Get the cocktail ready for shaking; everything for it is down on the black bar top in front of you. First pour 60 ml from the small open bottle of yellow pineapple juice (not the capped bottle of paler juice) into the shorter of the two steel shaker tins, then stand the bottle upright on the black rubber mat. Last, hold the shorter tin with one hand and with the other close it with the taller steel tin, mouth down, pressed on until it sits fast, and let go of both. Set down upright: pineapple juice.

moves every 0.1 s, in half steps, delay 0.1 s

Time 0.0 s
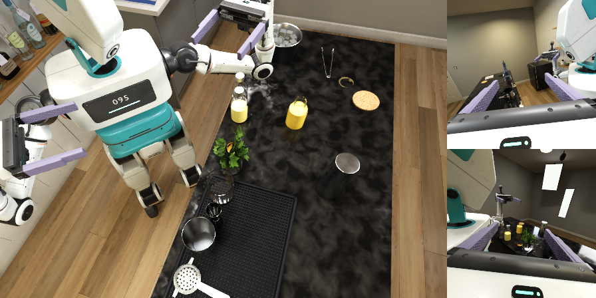C559 R411622336592507538538505408128e330690310 L490613387447506415415504553128e528683447

hold
R500494500 L500494500
R500482500e500482500 L500482500e500482500
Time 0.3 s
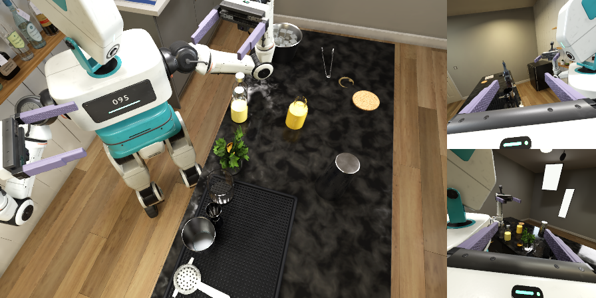C559 R411622336592507538538505408128e330690310 L490612387447506415415504553128e528683447

R500470500e499470503 L500470500e499470498
R500470500e499470503 L500470500e499470498
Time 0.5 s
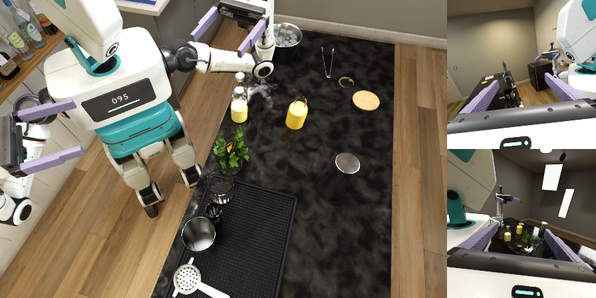C559 R411618336592507538538505408128e330686310 L490609387447506415415504553128e528679447

R500480500e501480502 L500480500e499480498
hold
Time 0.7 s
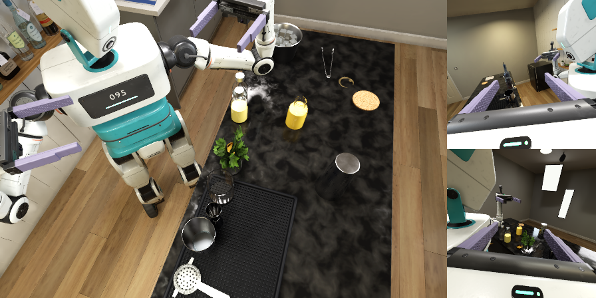C559 R411616336592507538538505408128e330684310 L490606387447506415415504553128e528677447

L500500500
hold
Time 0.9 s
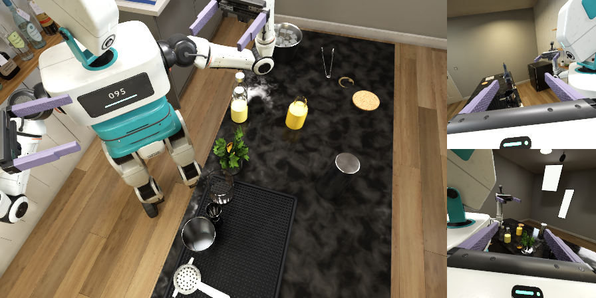C559 R411616336592507538538505408128e330684310 L490606387447506415415504553128e528677447

hold
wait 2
L500500496502500499500
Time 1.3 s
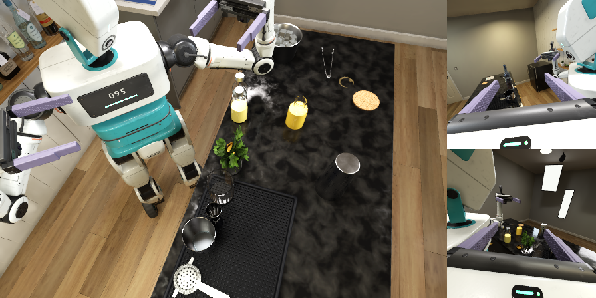C559 R411616336592507538538505408128e330684310 L490606387447506415415504553128e528677447

L497500492502500496500
L495500489504502495500e508488497
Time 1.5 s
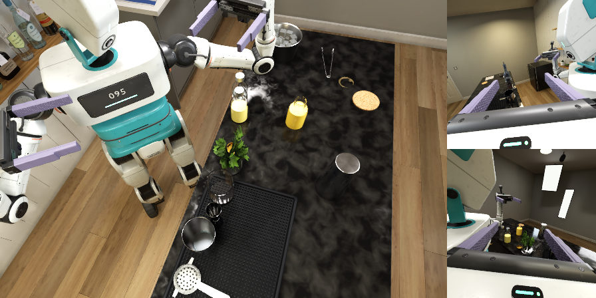C559 R411616336592507538538505408128e330684310 L490606386447508415415505553128e528676448

L495500484503502493500e508484495
L496502479505500492500e508480497
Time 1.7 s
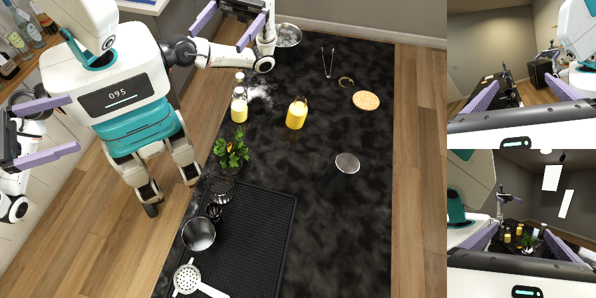C559 R411616336592507538538505408128e330684310 L489606384447510416416506554128e529674447

L495504477506500491500e509476499
L494504475507502488500e510470501
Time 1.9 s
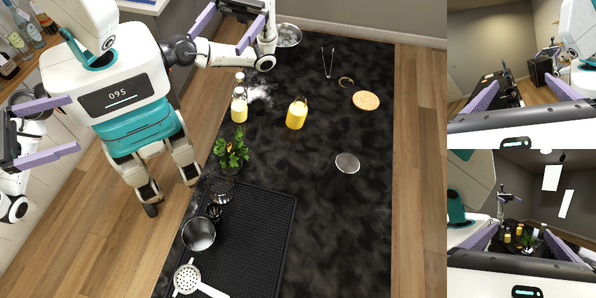C559 R411616336592507538538504408128e330684310 L489607382447514416416508554128e530671447

L496506472509500487500e509466504
L497510469510498486500e509464504
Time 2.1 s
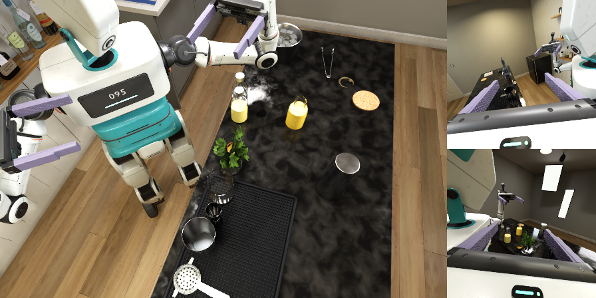C559 R411616336592507538538505408128e330684310 L488607379448520417417510555128e531667447

L498512468512498485500e509464504
L502514466512498485500e507460507
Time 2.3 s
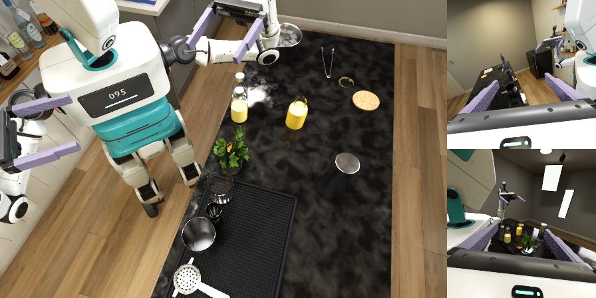C559 R411616336592507538538505408128e330684310 L488609375449527418417512555128e532663448

L506516465511494484500e505460511
L513520468513492482500e502458515
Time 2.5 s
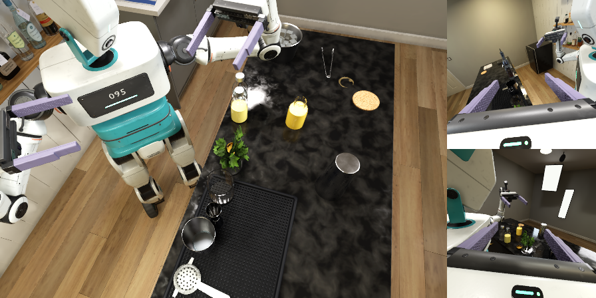C559 R411616336592507538538505408128e330684310 L488611371453534418417515554128e533658449

L520522468515492483500e500452519
L528526470515490483500e497456525
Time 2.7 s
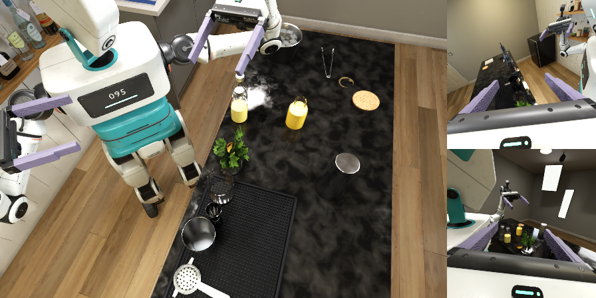C559 R411616336592507538538505408128e330684310 L490613367458542419417517553128e533653451

L536530475514486484500e496460527
L544532479515484486500e489466531
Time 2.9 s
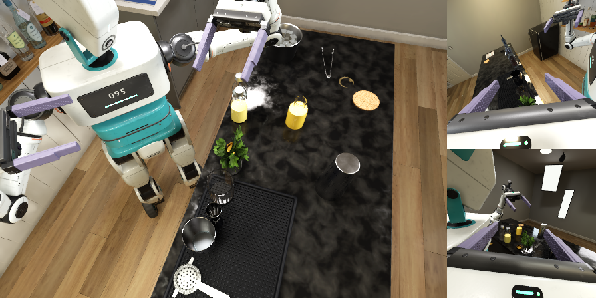C559 R411616336592507538538505408128e330684310 L494617364465549420415520549128e532648454

L552532485515482486500e485466536
L562536493515482486500e484468534
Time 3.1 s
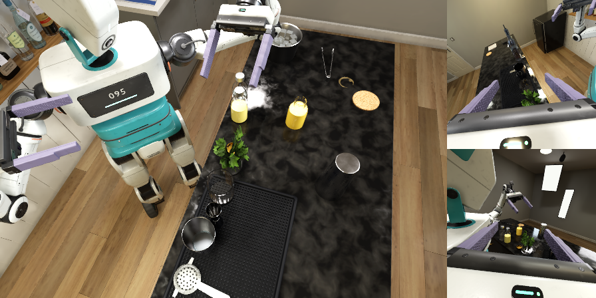C559 R411615336592507538538504408128e330684310 L500620363473555421413522545128e531644458

Re502500499 L569538501514480489500e480472539
L576538508515478490500e475476547
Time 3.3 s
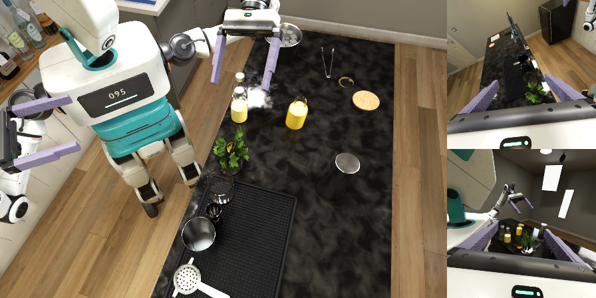C559 R411616336592507538538505408128e330684310 L506624362480560423412523541128e529641462

L591544520515474490500e471480554
L589548531513474494500e469490551
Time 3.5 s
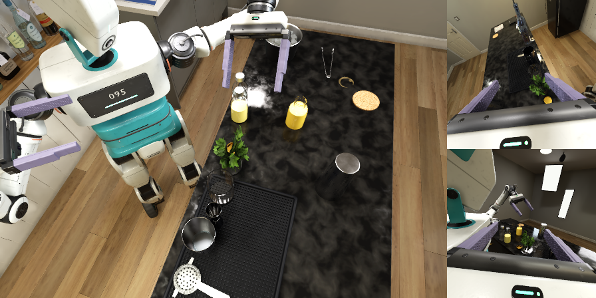C559 R411616336592507538538505408128e330684310 L516629364490565425409524534128e526639468

L583548537512476497500e470496545
L581550545512476500500e470504543
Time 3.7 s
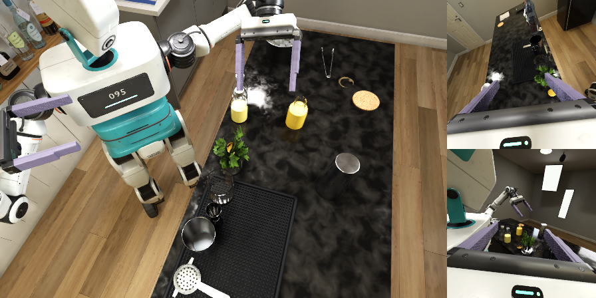C559 R411616336592507538538505408128e330684310 L526634368497568427407524526128e522638473

L577552550511476502500e469510544
L573556555509478504500e468512539
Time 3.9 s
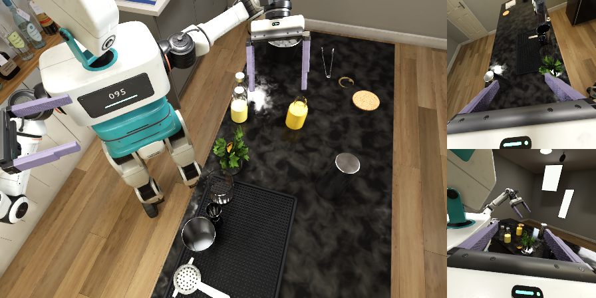C559 R411616336592507538538505408128e330684310 L535639374503571429404523518128e518639478

L567558560510478505500e469516537
L560560561509480506500e469520534
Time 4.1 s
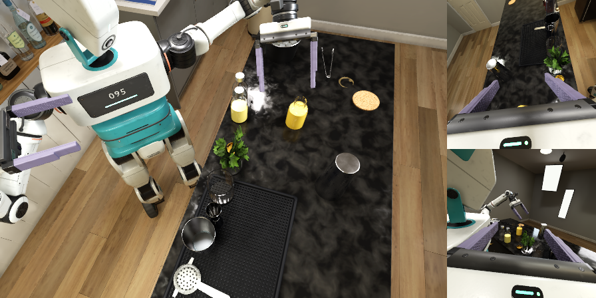C559 R411616336592507538538505408128e330684310 L542646380507573432403520511128e515641482

L552562559505482508500e468522532
Re500498500 L543562556505484508500e469526529
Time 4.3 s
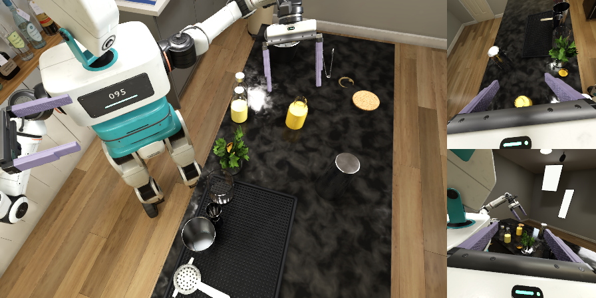C559 R411616336592507538538505408128e330684310 L548653387509574434402517505128e511644486

Re500500500 L534562554505486508500e473530524
L527562549504486510500e474530519
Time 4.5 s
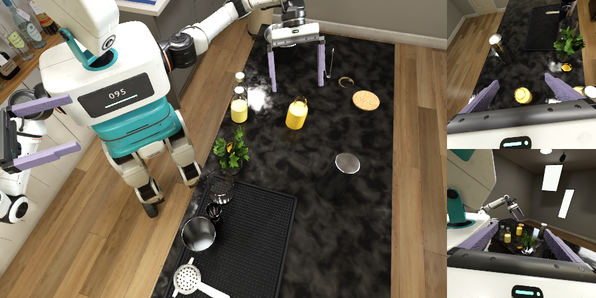C559 R411616336592507538538505408128e330684310 L552660393510576436401513500128e508647489

L521560544502488511500e474530519
L515556538502490511500e478526514
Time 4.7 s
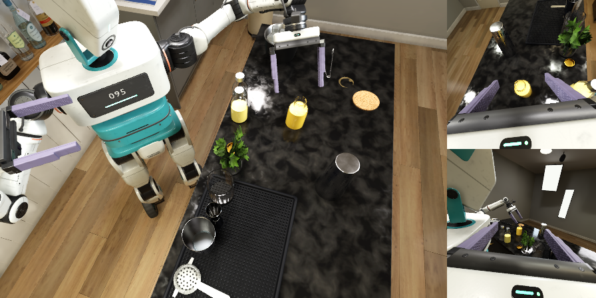C559 R411616336592507538538504408128e330684310 L555666398510577436401509495128e505651491

L511552531501492509500e482524509
L507546526501494509500e484522508
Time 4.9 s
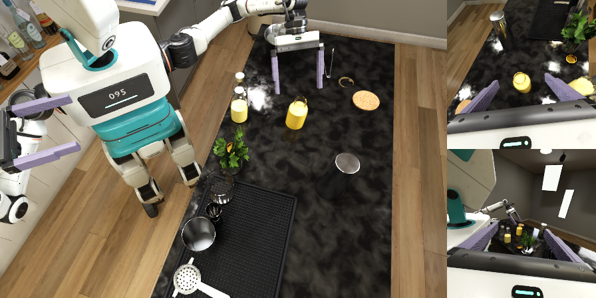C559 R411615336592507538538505408128e330684310 L556672402509577437400505492128e502654492

L502540522502496506500e487520506
L501532516502496506500e490518504
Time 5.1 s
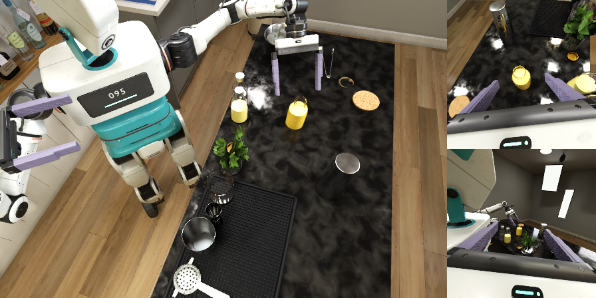C559 R411616336592507538538504408128e330684310 L556677404508577437400503491128e501656493

L500524512500496504500
L501516509499498503500
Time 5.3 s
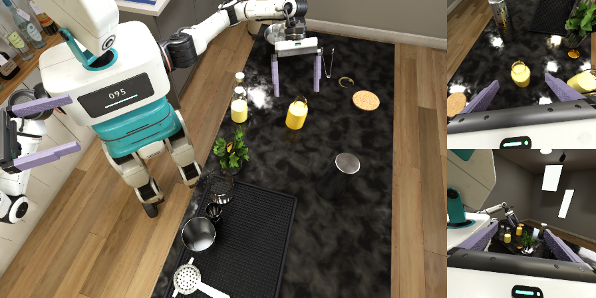C559 R411616336592507538538505408128e330684310 L556680405508578437401501489128e500658494

L499510503
hold
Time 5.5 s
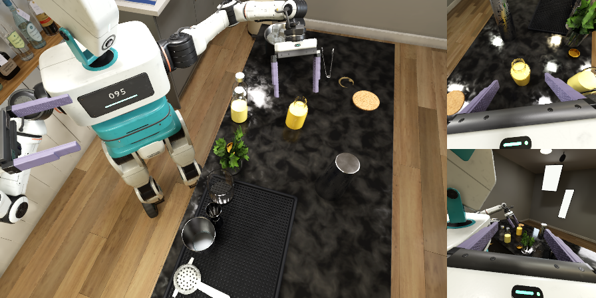C559 R411616336592507538538505408128e330684310 L556681406507577437401500489128e499658494

L500500500
hold
hold
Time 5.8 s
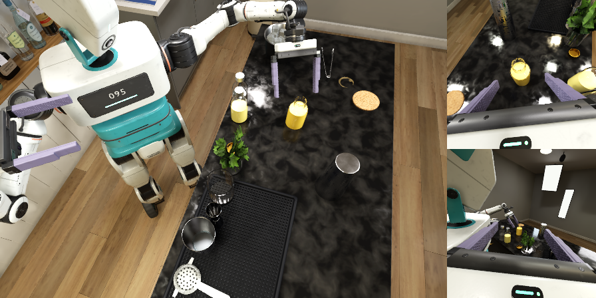C559 R411616336592507538538505408128e330684310 L556681406507578437401500489128e499658494

L502512492500500500495
L503526479500500500485
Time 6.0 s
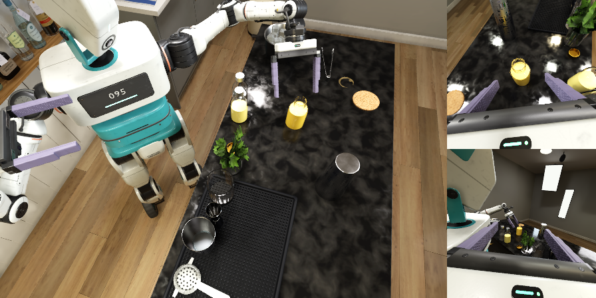C559 R411616336592507538538505408128e330684310 L557682405507577437401500489128e499658494

L506542468
L507552460500500500476e513502491
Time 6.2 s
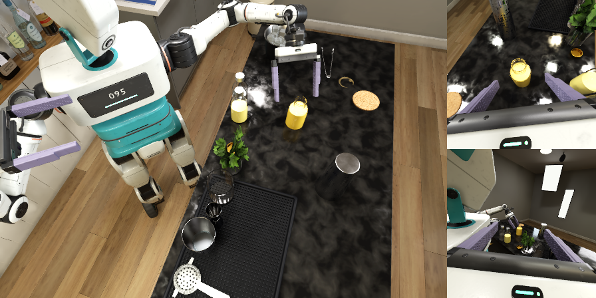C559 R411616336592507538538505408128e330684310 L557686402507578437401500489113e500657493

L507556455e517502489
L505552456500498500495e517498489
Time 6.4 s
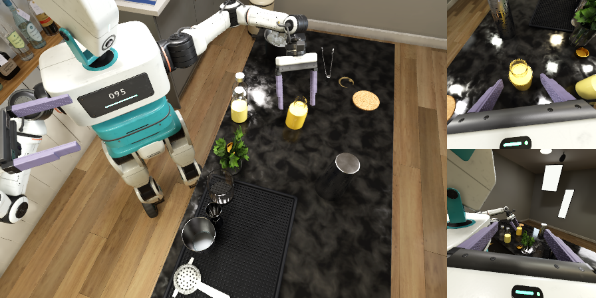C559 R411616336592507538538505408128e330684310 L558693397507578437401500489104e502658492

L505544466e517500486
L504532476500500500460
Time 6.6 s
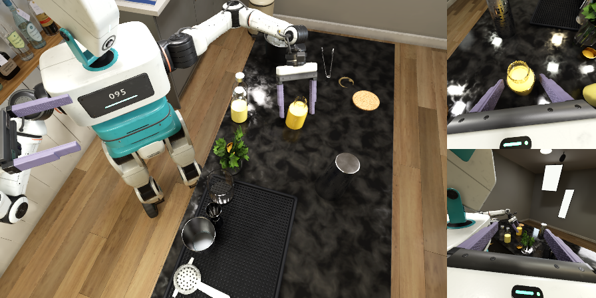C559 R411616336592507538538505408128e330684310 L558698393507578438401500488099e504657491

L503518486500500500460
L501508494500500500471
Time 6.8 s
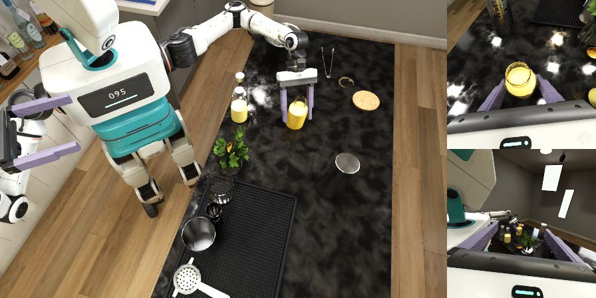C559 R411616336592507538538505408128e330684310 L559700391507578438401500489065e505657490

hold
hold
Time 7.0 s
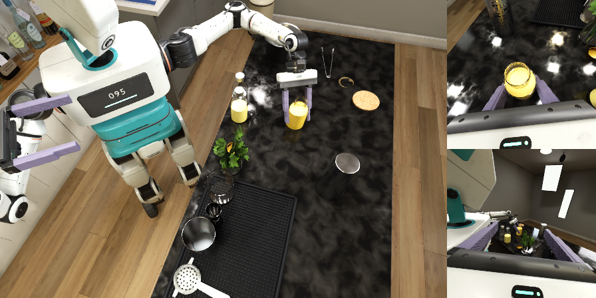C559 R411616336592507538538504408128e330684310 L559700391507578437401500488065e505657490

hold
hold
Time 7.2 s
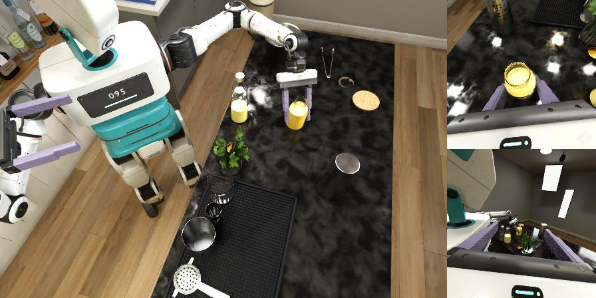C559 R411616336592507538538504408128e330684310 L559700391507578437401500488065e505657490

hold
L500482496
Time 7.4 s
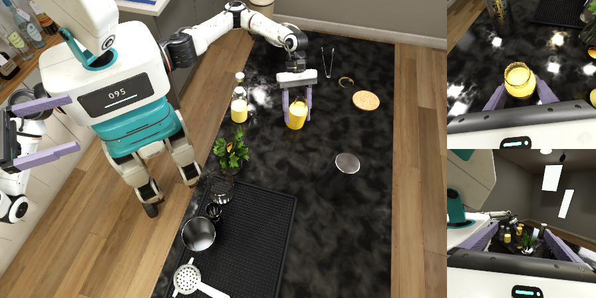C559 R411616336592507538538504408128e330684310 L559700391507578437401500488065e505657490

L496460486502504499500
L485448455501510494500
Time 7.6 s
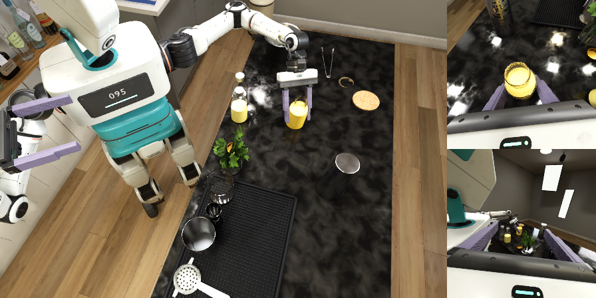C559 R412616336592507538538505408128e330684310 L559696390507578438401500490065e507656489

L470450427503518493500
L466458410504522491500
